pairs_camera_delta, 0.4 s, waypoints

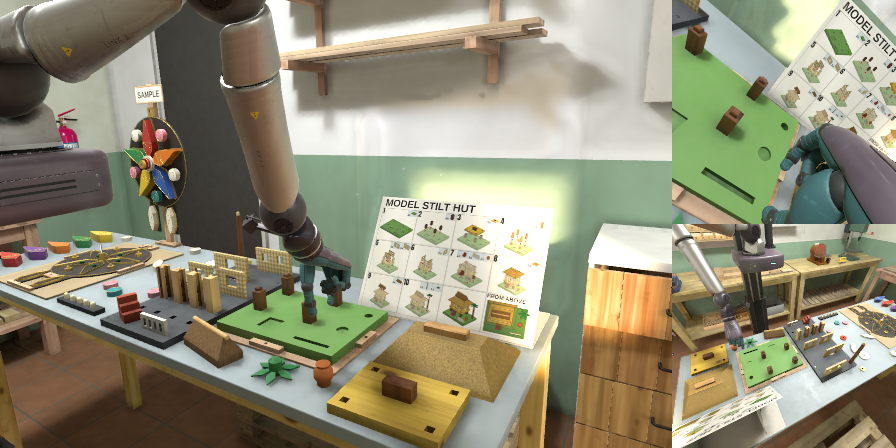R -26 154 894, 4 97 23, 55 -22 81, 26, tips 15 18 124, 15 75 125, 6 44 74, -10 40 66, -21 39 59. Base. Camera 455, -4 -97 -23

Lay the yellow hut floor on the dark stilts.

position x=+104 y=+46 z=-125 rotation rx=+0.0 ry=-0.5 rz=-0.1 grip=-1 thumb thumb_x=+0 thumb_y=+0 thumb_z=+0 index index_x=+0 index_y=+1 index_z=+1 middle middle_x=+0 middle_y=+0 middle_z=+0 ring ring_x=+0 ring_y=+0 ring_z=+0 little little_x=+0 little_y=+0 little_z=-1 | base forward=+0 left=+0 turn_left=+0.0
